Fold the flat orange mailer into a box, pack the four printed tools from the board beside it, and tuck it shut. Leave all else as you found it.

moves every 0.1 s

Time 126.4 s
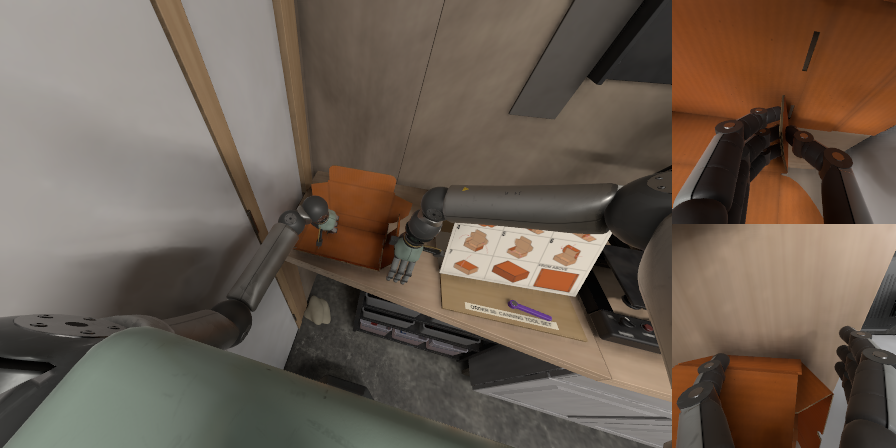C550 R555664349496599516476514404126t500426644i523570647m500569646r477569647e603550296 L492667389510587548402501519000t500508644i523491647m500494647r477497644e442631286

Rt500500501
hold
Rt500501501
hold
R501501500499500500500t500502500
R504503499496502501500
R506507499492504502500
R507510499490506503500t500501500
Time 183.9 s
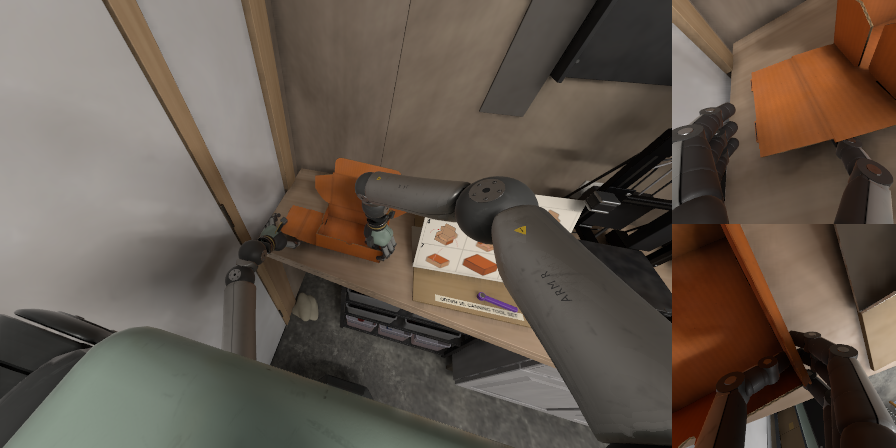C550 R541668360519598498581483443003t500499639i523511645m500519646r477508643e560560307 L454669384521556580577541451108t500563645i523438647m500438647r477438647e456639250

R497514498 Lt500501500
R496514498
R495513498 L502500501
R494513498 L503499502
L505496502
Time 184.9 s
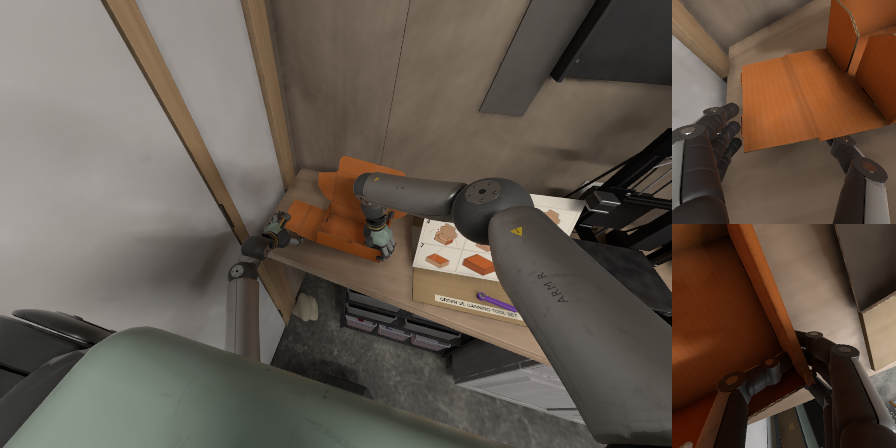C550 R540668360520598498580482443002t500501638i523514646m500521646r477508643e559561307 L458665384523558578578538450094t500553647i523443647m500442648r477443648e457639251

Rt500513492 L508496499496499495500t500475499i500514501m500513501r500514501
L508497499496500495500t500479498m500512501r500511501
L506499499497500497500t500489499m500511500r500506500
Lt500501499i500505500m500509500r500500499
Lt500508500i500502500m500507500r500495499
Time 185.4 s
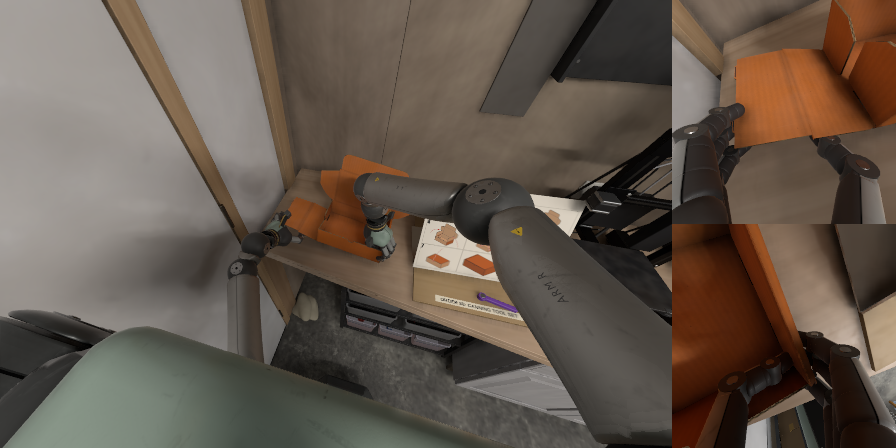C550 R541668360520598498580482443002t500502637i523514646m500521646r477508643e559561307 L460664383525560576580532449080t500539646i523447648m500441647r477454648e460638252

Lt500510500i500501500m500506500r500494499
Lt500509500i500500499m500505501r500494500
L501500500500500500500t500511500i500497500m500502501r500493500
L498499501501500499500t500517500i500491500m500497500r500488500
L497499501504500498500t500522499i500486500m500493500r500486499
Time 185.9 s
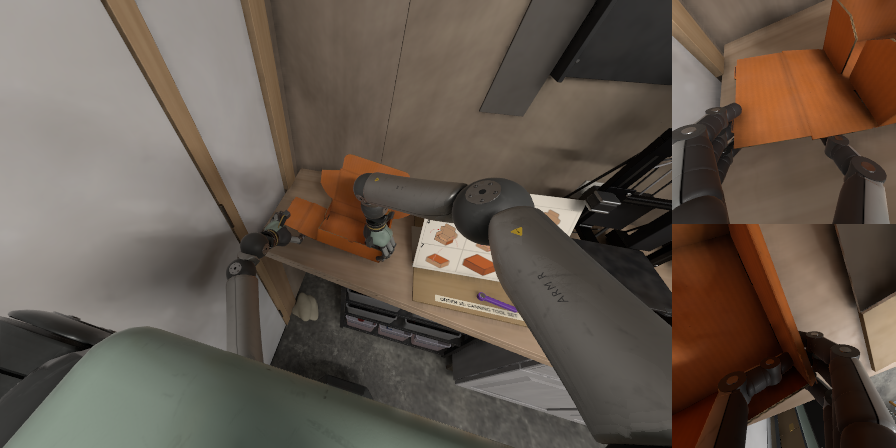C550 R540668360520598498580482443002t500502637i523514646m500521646r477508643e559561307 L459664383526558577580532449098t500555647i523442647m500439647r477441648e459638253

R493511498 L496498501506499498500m500493500r500489499
L496499500507499497500t500515497i500493499
L496500499508500495500t500512497
L497500499508500495500t500510497i500499500
L497499500508499495500t500506497
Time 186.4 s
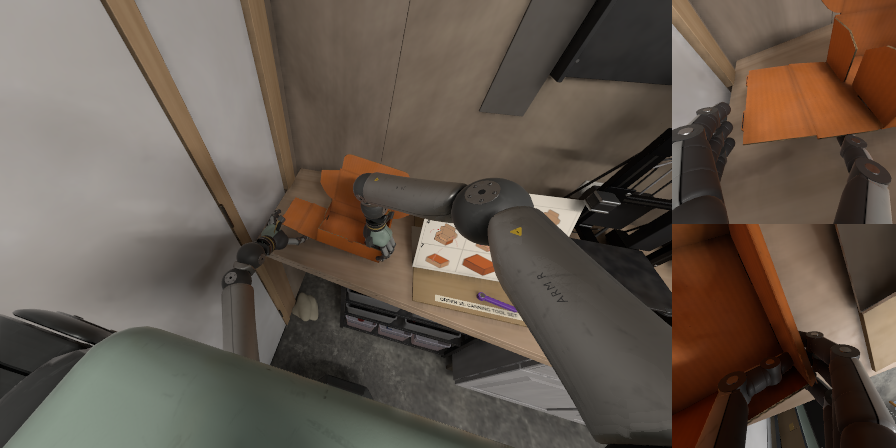C550 R540668360520598498580482443002t500502637i523515646m500521646r477508643e559561307 L458663384529545585582533454123t500573644i523432647m500432647r477433647e459638249

L497499500507500495500
L497498500506500495500
L497498500504500496500t500501500
L497497500503500496500t500499501
L498496501502501496500t500498502
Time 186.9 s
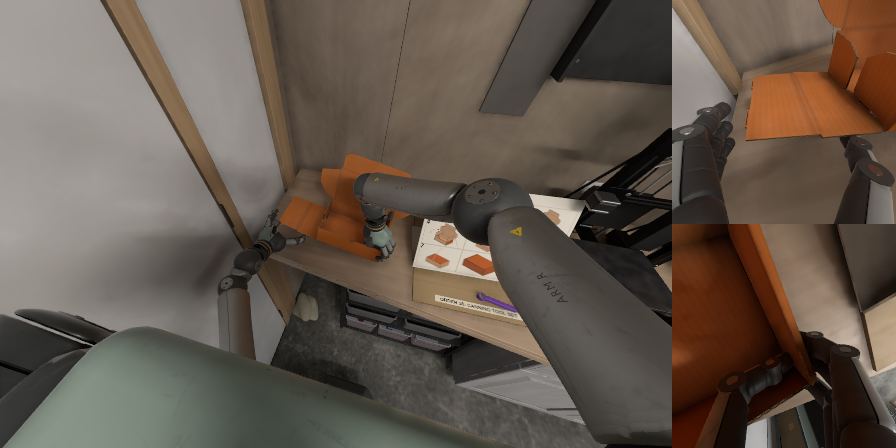C550 R540668360520598498580483443002t500502637i523515646m500521646r477508643e559561307 L456662384532535588585531457125t500575643i523432647m500432647r477433647e458638248

L499496501500501497500t500496502
L498495501t500495502
L499494501
L499495501t500495501
L500495501t500495501
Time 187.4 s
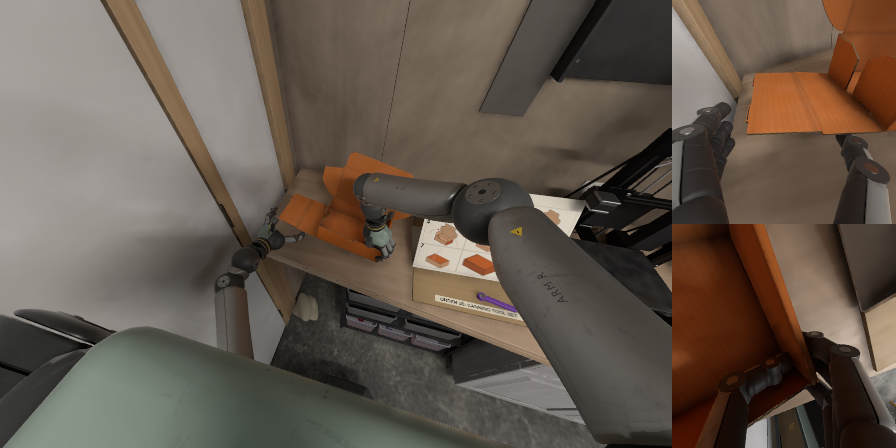C550 R540669360519598498581483443002t500502637i523515647m500521646r477507643e559561307 L456659384534534588585530456121t500570645i523432647m500432647r477433647e457639249

R495510498500500501500 L500496501
L500497501
L500498501
L500498501500500499500
hold
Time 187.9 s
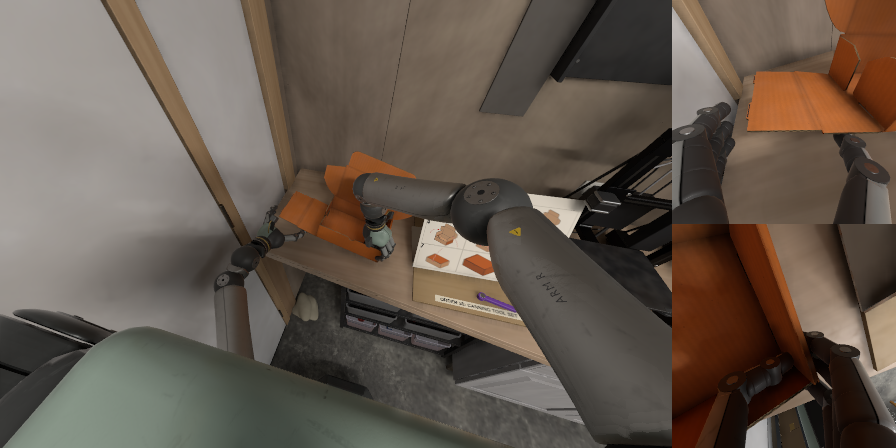C550 R540669360520598498580483443002t500502637i523515647m500522647r477507643e558561307 L456658384534534588585529456118t500568645i523432647m500432647r477433647e457639249

L500499500
hold
hold
R495511498 L498503505501503503500
R494512498 L496506509503506507500
R494513498e497514498 L495508509503505509500t500500501
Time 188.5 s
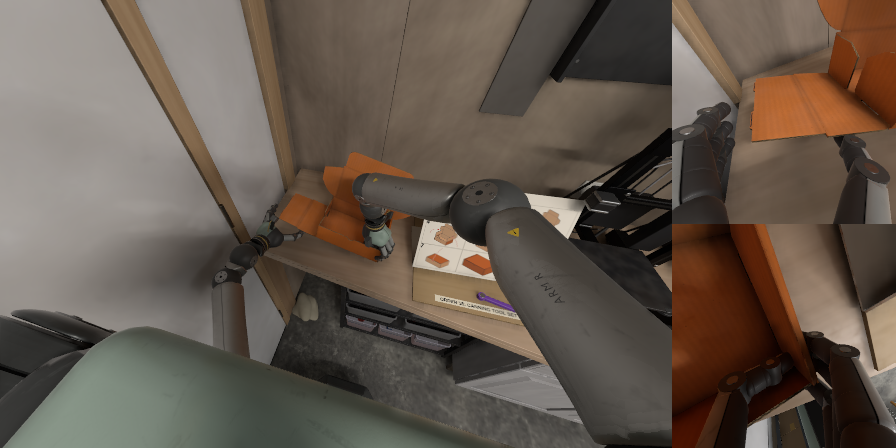C550 R539669360520598498580483443002t500502636i523515647m500521646r477507643e558561307 L455659387536534587580536453118t500568645i523432647m500432647r477433647e454639252

R494514498e498515497 L495509507503503509500
R494514498t500511495e497513497 L496509506503501508500
L497508505503500507500t500499500
R495515498 L499506503502499505500
R495516497 L500504502501499504500
